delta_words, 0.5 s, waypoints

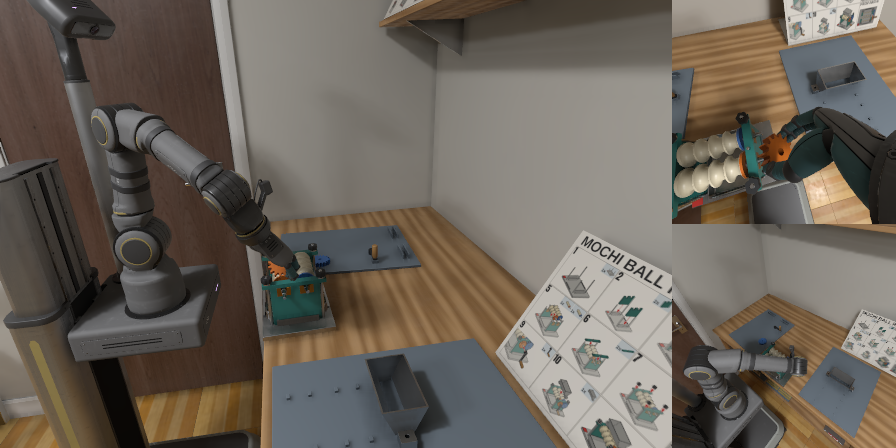R -133 371 731, -14 71 70, 73 55 -41, 35, tips 14 15 104, 19 62 105, 6 64 105. Base. Camera 1391, -2 37 93, 100 5 0

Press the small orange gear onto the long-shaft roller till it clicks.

R right 30 down 15 near 10 tipaway 12 cw 2 tipleft 3 close 14t501529491i500488497m499484495 B500500500
